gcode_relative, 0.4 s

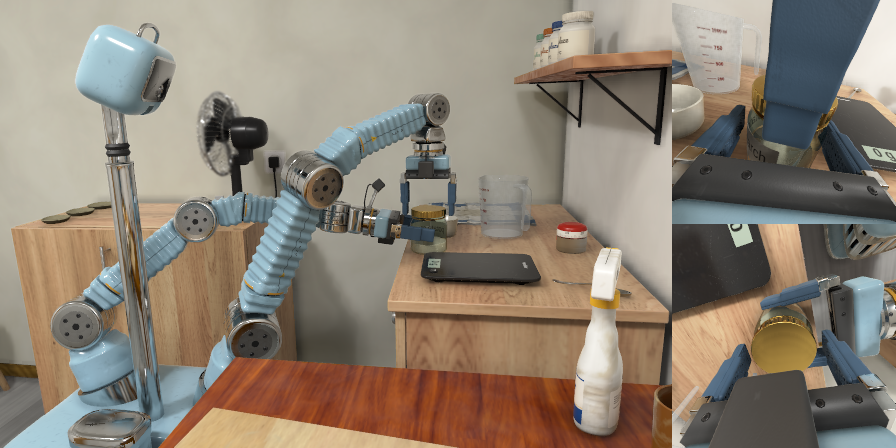R 285 -565 99, 0 0 -100, 9 100 0, 94. L 286 -567 51, 3 -99 -14, -100 -3 0, 94. Camera -916 -621 341, 95 22 -22, 21 -98 -4

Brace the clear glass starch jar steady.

T1 G91 G1 X0.1 Y-0.3 Z-0.5 A-0.1 B0.1 C-18.4 S56.1
T2 G91 G1 X-0.1 Y0.3 Z-0.1 A0.0 B0.1 C0.0 S57.0
